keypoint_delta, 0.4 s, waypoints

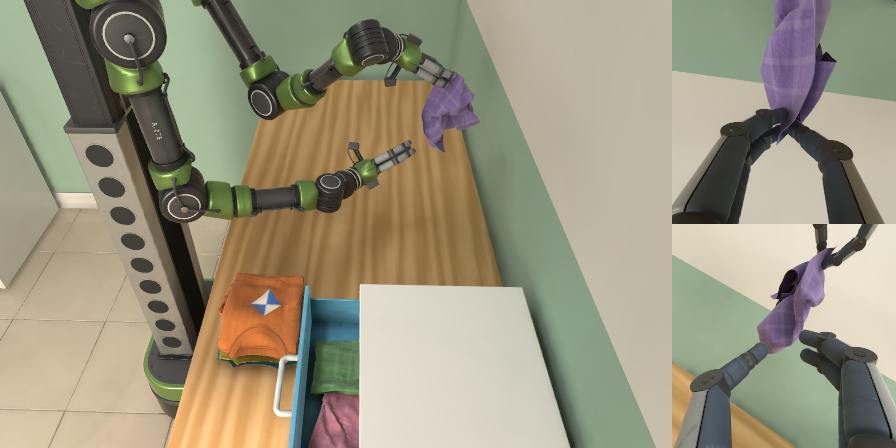R 169 746 1097, 88 -39 26, -2 -58 -82, 34, tips 0 -26 146, 12 25 147, -12 25 146. L 252 557 1117, 87 50 2, -3 2 100, 0, tips 0 7 147, 12 -3 147, -12 -5 148. Base. Camera 1765, -1 67 74, 100 1 0

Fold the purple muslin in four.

R501500498498503507499497501t500500500i500501500m500500500 L501500499499500502499500502t500473484i500519490m500523488 B500501500
